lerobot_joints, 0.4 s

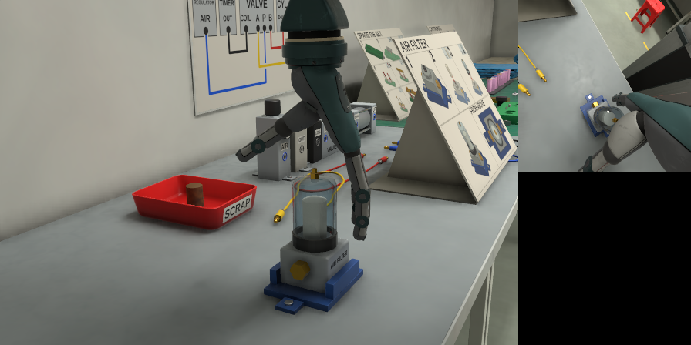R joints -22 76 118 -14 171, 361 113 122, 51 31 -80, -68 -42 -60, 96, tips 16 -12 123, 25 135 106, 4 143 111. Torso joints 980. Camera -24 538 297, 69 -68 -27, -71 -70 -3
{"j1.pos": -22.4, "j2.pos": 76.0, "j3.pos": 118.4, "j4.pos": -14.1, "j5.pos": 171.0, "grip.pos": 100, "thumb_x.pos": 15.6, "thumb_y.pos": -11.7, "thumb_z.pos": 123.2, "index_x.pos": 24.9, "index_y.pos": 134.7, "index_z.pos": 106.0, "middle_x.pos": 4.4, "middle_y.pos": 143.0, "middle_z.pos": 111.4, "t1.pos": 980.0}

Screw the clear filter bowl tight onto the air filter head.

{"j1.pos": -22.1, "j2.pos": 76.1, "j3.pos": 118.9, "j4.pos": -14.7, "j5.pos": 158.7, "grip.pos": 100, "thumb_x.pos": 15.4, "thumb_y.pos": -12.3, "thumb_z.pos": 123.1, "index_x.pos": 24.7, "index_y.pos": 134.7, "index_z.pos": 106.0, "middle_x.pos": 4.3, "middle_y.pos": 142.8, "middle_z.pos": 111.6, "t1.pos": 980.0}
